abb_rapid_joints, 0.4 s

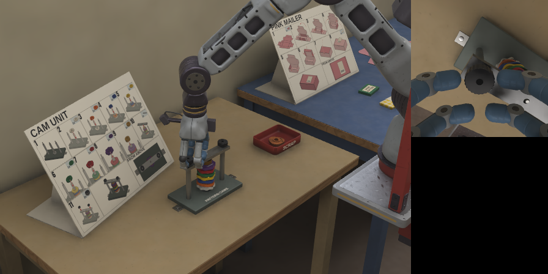R joints -49 36 98 0 46 105, 672 433 907, 0 0 -100, 56 -83 0, 33, tips 19 -25 131, 18 24 131, -18 13 127, -18 -13 127. Torso joints 394. Base. Camera -290 1374 1746, 61 -62 -49, -71 -70 1
MoveAbsJ [-48.5,36.1,98.3,-0.3,45.6,104.8], vmax, fine, tool0;
g_MoveTo 33.0;
Set_thumb [19.0,-24.5,130.7];
Set_index [18.4,24.4,130.7];
Set_middle [-18.4,13.0,127.0];
Set_ring [-18.4,-13.1,127.2];
Set_torso [393.9];
Set_base [0.0,0.0,0.0];

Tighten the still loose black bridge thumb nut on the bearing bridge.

MoveAbsJ [-46.8,36.5,97.5,-0.1,45.8,45.7], vmax, fine, tool0;
g_MoveTo 35.2;
Set_thumb [19.0,-25.3,130.5];
Set_index [18.4,25.5,130.3];
Set_middle [-18.4,24.1,130.0];
Set_ring [-18.4,-24.4,130.2];
